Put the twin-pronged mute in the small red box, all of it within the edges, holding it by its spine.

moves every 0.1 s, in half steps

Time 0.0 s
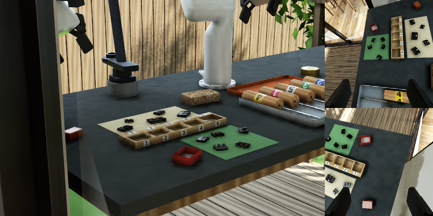C517 R451560539551584480446513417089e387482648 L563548616466571439437531571089e537494748

R500500500500500500460
R515506506499498504460
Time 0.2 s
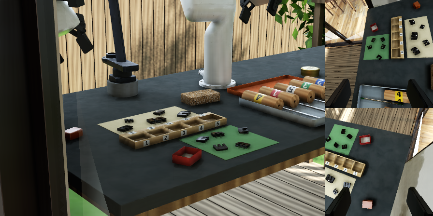C517 R451560539551584480446513417089e387482648 L563548616466571439437531571089e537494748

R538514517495494507460
R566524528492488510460
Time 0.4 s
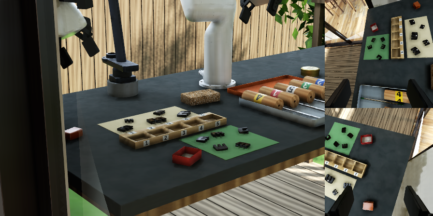C517 R456561541549585480448510415079e388482647 L563548616466571439437531571089e537494748

R583528535490484513461
R593534541490482513500
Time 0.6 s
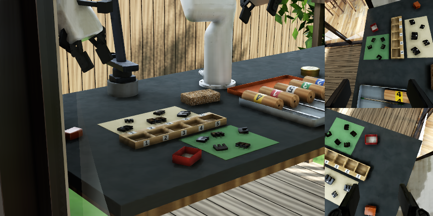C517 R465564545545587480453505412061e389481645 L563548616466571439437531571089e537494748

R596534540491484512500
R596536540492484510500
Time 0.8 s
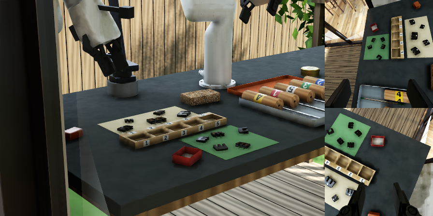C517 R475568549543588480458500409044e391479641 L563548616466571439437531571089e537494748

R598534541493482508500
R595534542495482507500
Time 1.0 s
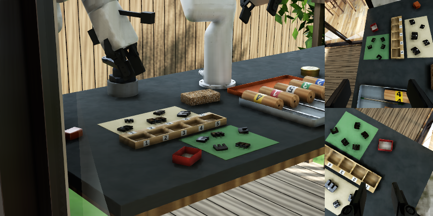C517 R485572553542589481463497407043e395478636 L563548616466571439437531571089e537494748

R595536542496482505500
R596536540497482501500
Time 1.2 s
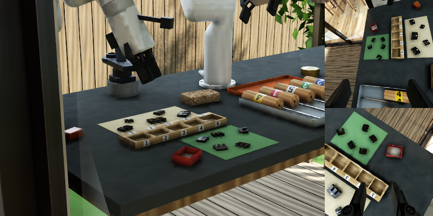C517 R494575557541590483470496405043e400477630 L563548616466571439437531571089e537494748

R594538539498484499500
R595536538499484497500
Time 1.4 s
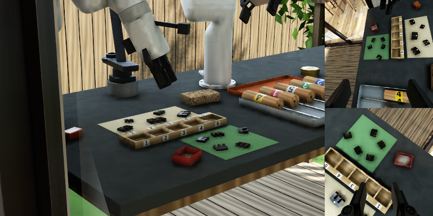C517 R504579561542589485475495403043e405476624 L563548616466571439437531571089e537494748

R596538540499482497500
R597540538500482494500
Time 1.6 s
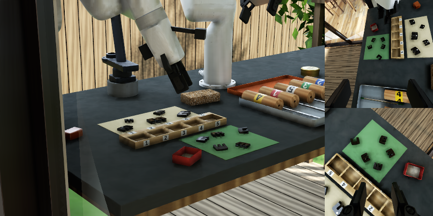C517 R514583565544589488481495402043e411477617 L563548616466571439437531571089e537494748

R594542539501482492500
R593544537502484490500
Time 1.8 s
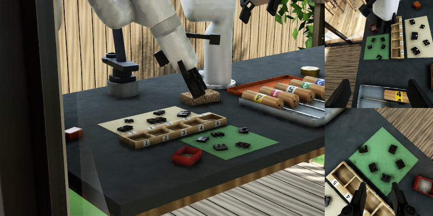C517 R524587569547588491487497401043e418479610 L563548616466571439437531571089e537494748

R592546534501484487500
R586548532501484486500
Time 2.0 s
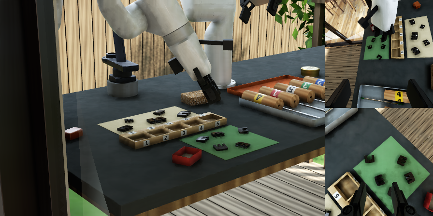C517 R533592573551586494493498400043e424482603 L563548616466571439437531571089e537494748

R578552531503486486500
R563548521503488486500
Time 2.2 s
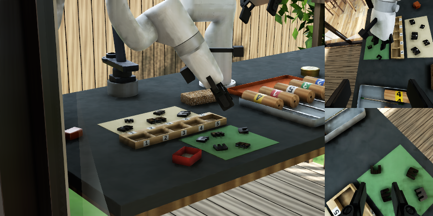C517 R541597576555584498498499400043e431487597 L563548616466571439437531571089e537494748

R542542512503490488500
R523528503501494492500
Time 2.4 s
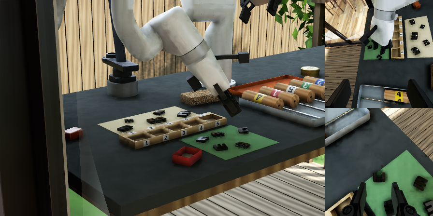C517 R544600577557582500500500400043e435491592 L563548616466571439437531571089e537494748

R511514500
hold
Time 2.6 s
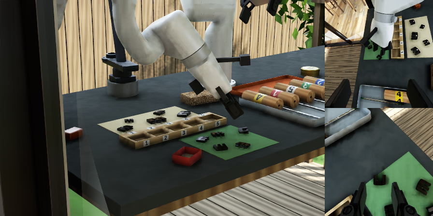C517 R545602577558581501502500400043e436493590 L563548616466571439437531571089e537494748

hold
hold
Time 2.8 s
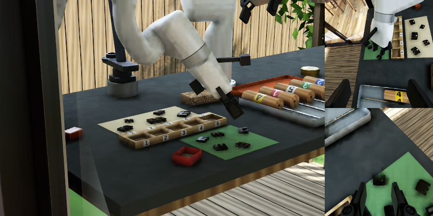C517 R545602577558581501502500400043e436493590 L563548616466571439437531571089e537494748

hold
R500502500
R511514500500502500500
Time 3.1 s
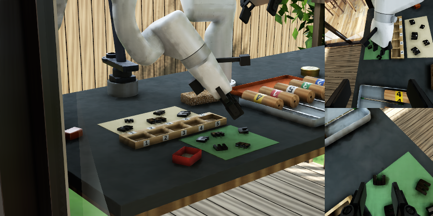C517 R545602577558581501502500400043e436493590 L563548616466571439437531571089e537494748

R523528501
R523536503500502500500
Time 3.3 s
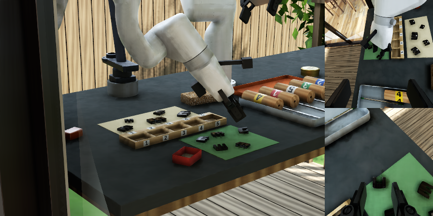C517 R547605577558581501501500400043e439495589 L563548616466571439437531571089e537494748

R515536500
R506530500
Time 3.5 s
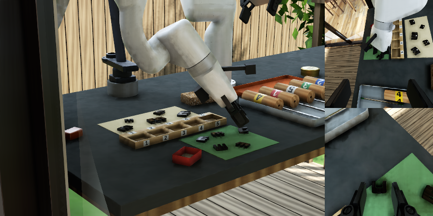C517 R549608577558581500500500400043e442498589 L563548616466571439437531571089e537494748

R504524501
R501512498
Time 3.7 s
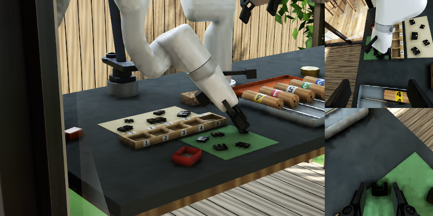C517 R550611577559581500500500400043e444500588 L563548616466571439437531571089e537494748

hold
hold
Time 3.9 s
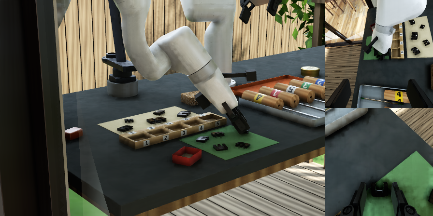C517 R549612577558581500500500400043e444500588 L563548616466571439437531571089e537494748

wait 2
R500500500500502500460
R500500500500502500460
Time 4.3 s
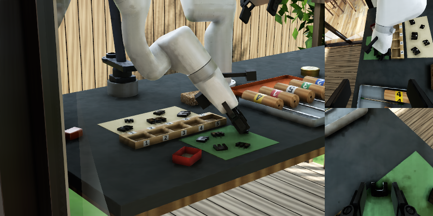C517 R549612577558581500500500400043e444500588 L563548616466571439437531571089e537494748

R500500500500500500460
R501500498500500500461
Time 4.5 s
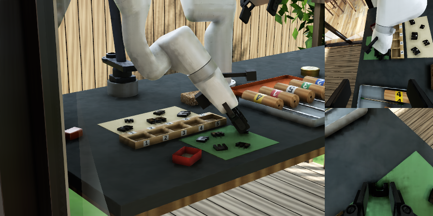C517 R549612577558581500500500400032e444500588 L563548616466571439437531571089e537494748

hold
hold
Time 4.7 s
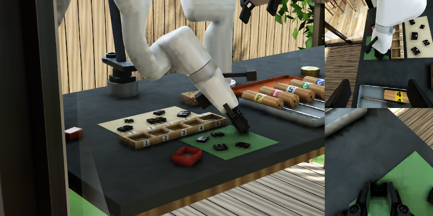C517 R549612577558581500500500400030e444500588 L563548616466571439437531571089e537494748

hold
hold
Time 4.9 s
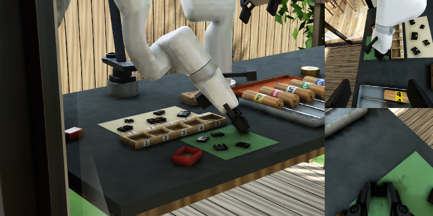C517 R550612577558581500500500400029e444500588 L563548616466571439437531571089e537494748

hold
hold
R494474493500502500500
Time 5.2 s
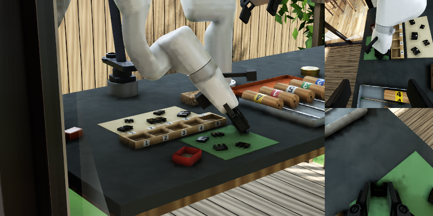C517 R550612577558581500499500400029e444500588 L563548616466571439437531571089e537494748

R483446483501506503500
R466430461500514504500
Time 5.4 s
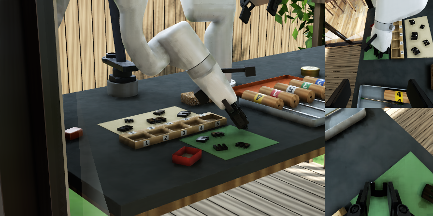C517 R548606575559581499497500400029e441496590 L563548616466571439437531571089e537494748

R445442444503520510500
R430454427503524510500
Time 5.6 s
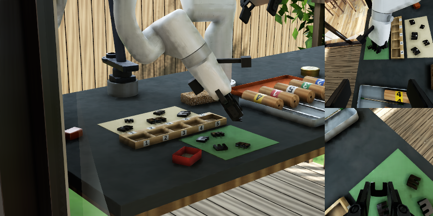C517 R543601570556583495491501400029e436491593 L563548616466571439437531571089e537494748

R427462419503526510500
R422480420503526510500
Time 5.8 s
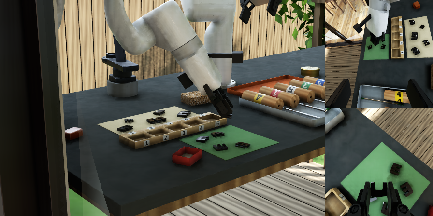C517 R535596562553585491482501402029e431487596 L563548616466571439437531571089e537494748

R423488418503526508500
R422496415502526507500
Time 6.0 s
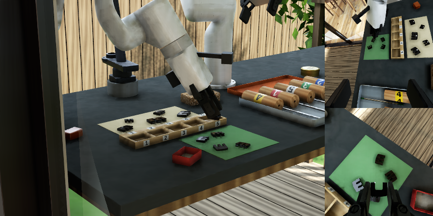C517 R527595554549586487473501404029e427485597 L563548616466571439437531571089e537494748

R426502415502526507500
R428512420502524507500
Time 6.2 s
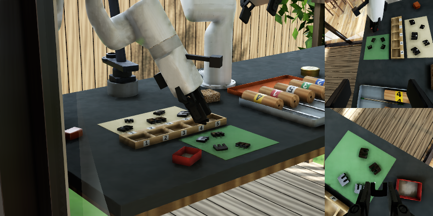C517 R520595546546587483464501407029e425484598 L563548616466571439437531571089e537494748

R439516426500522506500
R455524446500518504500
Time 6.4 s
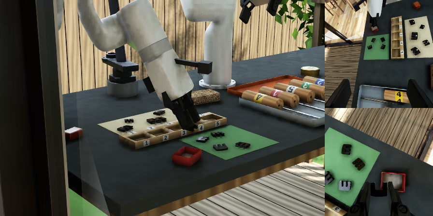C517 R514596539544588481458501409029e424484597 L563548616466571439437531571089e537494748

R474526462499514504500
R487520480499508502500
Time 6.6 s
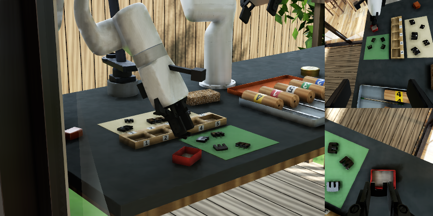C517 R510600534540589478452500412029e425485595 L563548616466571439437531571089e537494748

hold
hold
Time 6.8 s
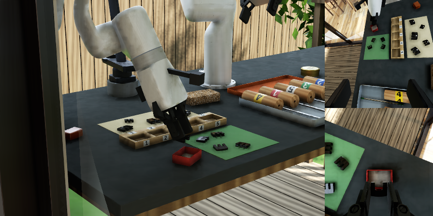C517 R509600533540589477451500413029e426486595 L563548616466571439437531571089e537494748

R500500500
hold
R506506496
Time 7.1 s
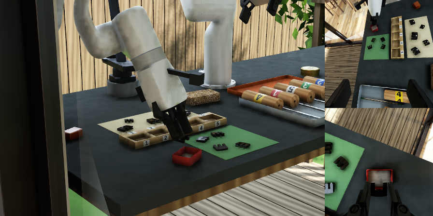C517 R509601533540589477451500413029e426486595 L563548616466571439437531571089e537494748

R514516491
R517526490
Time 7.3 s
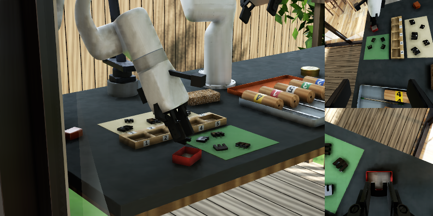C517 R511602532540589478451500413029e427487593 L563548616466571439437531571089e537494748

R514530493
R510530497
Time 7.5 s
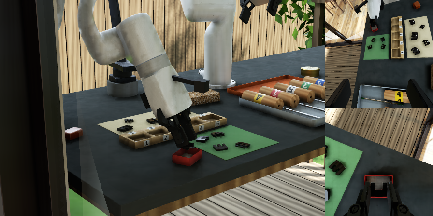C517 R512605531540589478451500413029e429489591 L563548616466571439437531571089e537494748

R504528500
R503522499
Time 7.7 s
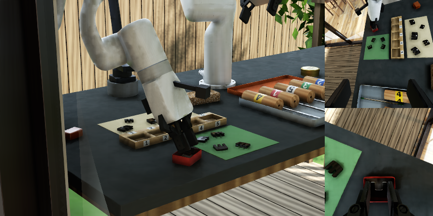C517 R513608531540589478451500413029e431490590 L563548616466571439437531571089e537494748

R500518500
R500512500
